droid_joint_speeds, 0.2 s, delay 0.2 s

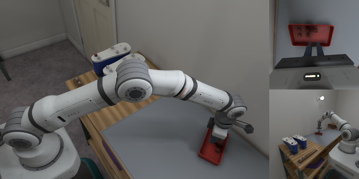R joints 29 57 62 0 61 -150, 668 -343 71, 0 0 -100, -86 -51 0, 16. Torso joints 441. Base. Camera 148 -484 810, 40 55 -73, 82 -57 2

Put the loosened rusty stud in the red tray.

[0.00, 0.12, 0.00, 0.00, -0.12, 0.00, 1.00, 0.000, 0.000, 0.000, 0.00]
